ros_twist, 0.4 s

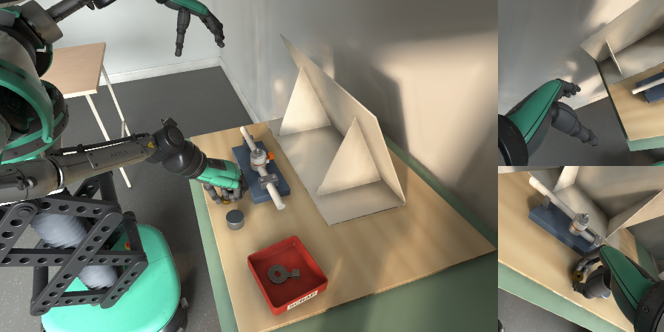R 409 -347 26, -1 1 -100, 99 -16 -1, 19, tips 15 29 124, 24 63 125, 6 63 125, -10 40 64, -21 39 58. L 495 -41 261, 0 0 -100, -100 0 0, 96, tips 15 12 123, 21 -106 124, 4 -106 125, -13 -107 122, -28 -104 102. Camera 268 -786 533, 31 67 -67, 89 -46 -5

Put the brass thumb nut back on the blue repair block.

right_twist: {linear: {x: 0.008, y: 0.002, z: 0.042}, angular: {x: 0.00, y: 0.01, z: 0.12}}
right_gripper: {position: 0.003}
right_thumb: {thumb_x: -0.001, thumb_y: 0.002, thumb_z: -0.001}
right_index: {index_x: -0.001, index_y: -0.004, index_z: -0.002}
right_middle: {middle_x: 0.001, middle_y: -0.003, middle_z: -0.002}
right_ring: {ring_x: 0.000, ring_y: 0.000, ring_z: -0.007}
right_little: {little_x: 0.001, little_y: 0.003, little_z: -0.006}
left_twist: {linear: {x: 0.000, y: 0.000, z: 0.000}, angular: {x: 0.00, y: 0.00, z: 0.00}}
left_gripper: {position: 0.096}
left_thumb: {thumb_x: 0.000, thumb_y: 0.000, thumb_z: 0.000}
left_index: {index_x: 0.000, index_y: 0.000, index_z: 0.000}
left_middle: {middle_x: 0.000, middle_y: 0.000, middle_z: 0.000}
left_ring: {ring_x: 0.000, ring_y: 0.000, ring_z: 0.000}
left_little: {little_x: 0.000, little_y: 0.000, little_z: 0.000}
